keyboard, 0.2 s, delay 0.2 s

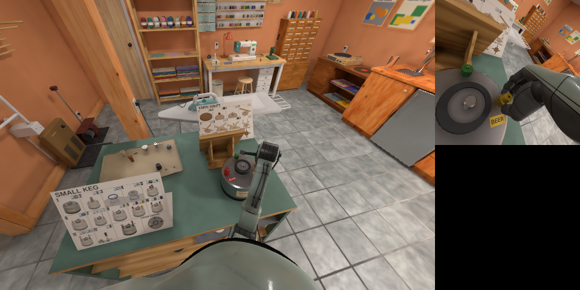R 223 649 504, 0 100 1, 39 -1 92, 18, tips 15 36 148, 32 75 150, 8 71 148, -13 51 67. Base. Head 21 45. Camera 817, 0 71 71, 100 0 0

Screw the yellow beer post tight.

> z2 thumb -3 -8 2 index 1 6 1 middle 0 3 1
